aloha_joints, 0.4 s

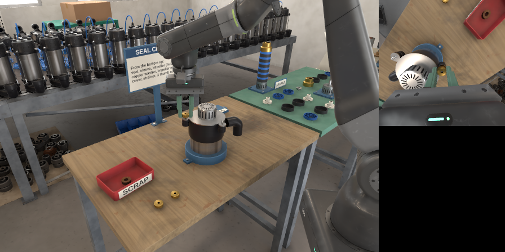R joints 22 36 77 0 67 -120, 525 -254 161, 0 0 -100, 99 15 0, 22. Torso joints 376. Camera 400 492 534, 13 -86 -49, -99 -15 -1
[0.376, 0.633, 1.343, 0.000, 1.167, -2.097, 0.20, 0.376]

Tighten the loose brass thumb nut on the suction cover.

[0.376, 0.633, 1.344, 0.001, 1.165, -1.170, 0.00, 0.376]
